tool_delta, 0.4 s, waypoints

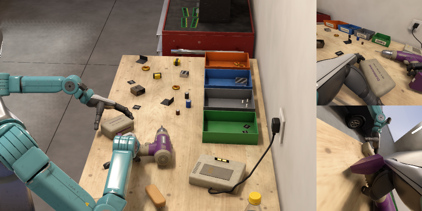R -86 1099 1489, 33 88 33, -22 -27 94, 24, tips 16 29 122, 24 70 125, 4 66 124. L -180 1088 1664, 33 63 -71, -84 -15 -52, 96, tips 13 24 118, 21 -128 108, 3 -123 114. Camera 1117, -1 52 86, 100 1 0

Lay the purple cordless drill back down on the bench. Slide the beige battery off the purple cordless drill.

R500497503501500500572t497450496i497521501m500525501 L501500500500500500500t501509491i500499499m501496496
